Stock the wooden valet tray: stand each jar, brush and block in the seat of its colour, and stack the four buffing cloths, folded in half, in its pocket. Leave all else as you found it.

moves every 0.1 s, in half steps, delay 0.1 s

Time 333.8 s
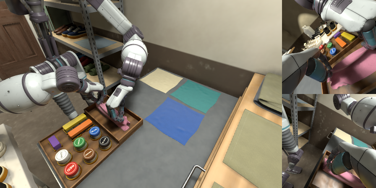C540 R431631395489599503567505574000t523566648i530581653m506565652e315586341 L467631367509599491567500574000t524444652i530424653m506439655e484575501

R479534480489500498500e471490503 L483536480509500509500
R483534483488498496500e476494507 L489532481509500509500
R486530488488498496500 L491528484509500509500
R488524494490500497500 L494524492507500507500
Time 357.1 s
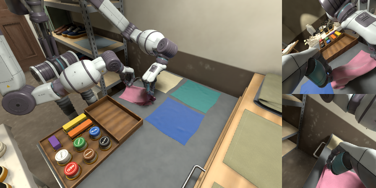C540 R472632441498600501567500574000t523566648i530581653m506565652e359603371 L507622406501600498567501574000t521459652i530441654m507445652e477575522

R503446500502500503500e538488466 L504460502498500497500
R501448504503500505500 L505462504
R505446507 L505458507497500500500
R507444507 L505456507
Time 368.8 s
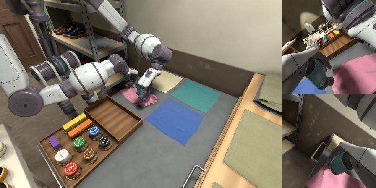C540 R479642450500600501567500574000t523566648i530581653m506565652e370600365 L500631407500600500566500575030t521467653i530417654m506417654e473578524

L481512487500498500500
L487510492
L492506496
hold
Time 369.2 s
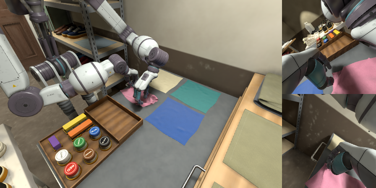C540 R479642450500600501567500574000t523566648i530581653m506565652e370600365 L495633404500600500565500576030t521467653i530417654m506417654e471579522

hold
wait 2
L499504498
L499508498
L498510497
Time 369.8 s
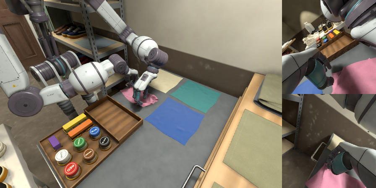C540 R479642450500600501567500574000t523566648i530581653m506565652e370600365 L495634404500600500565500576030t521467653i530417654m506417654e471580522

L498510497
L496512498
L496512498
L499512498
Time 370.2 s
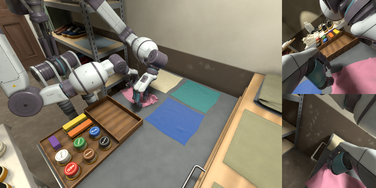C540 R479642450500600501567500574000t523566648i530581653m506565652e370600365 L494636403500600500565500576030t521467653i530417654m506417654e470580522

L499512498
L500512500
L500512500
L500512500500498500500
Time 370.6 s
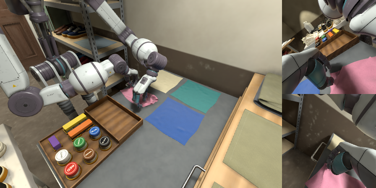C540 R479642450500600501567500574000t523566648i530581653m506565652e370600365 L494638403500600500565500576030t521467653i530417654m506417654e469581521

L499514498
L500512500
L500510500
L500512503
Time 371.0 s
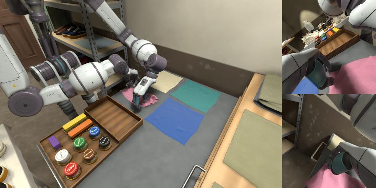C540 R479642450500600501567500574000t523566648i530581653m506565652e370600365 L494641403500600500564500577030t521467653i530417654m506417654e469582521

L498512501
L500510500
L502506499
hold
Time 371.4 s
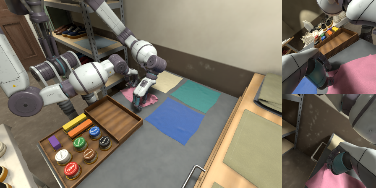C540 R479642450500600501567500574000t523566648i530581653m506565652e370600365 L494643403500600500564500577030t521467653i530417654m506417654e468582521

hold
Lt500499500i500499500
Lt500496500i500503500m500504500
Lt500495500i500504500m500505500
Lm500505500
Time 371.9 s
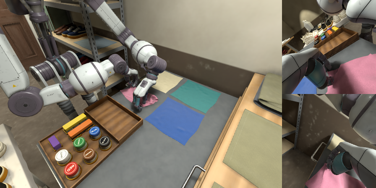C540 R479642450500600501567500574000t523566648i530581653m506565652e370600365 L494643403500600500564500577026t521465653i530418654m506419655e468582521

Lt500497500i500504500m500505500
Lt500497500i500504500m500505500
Lt500497500i500504500m500505500
Lt500497500i500504500m500505500
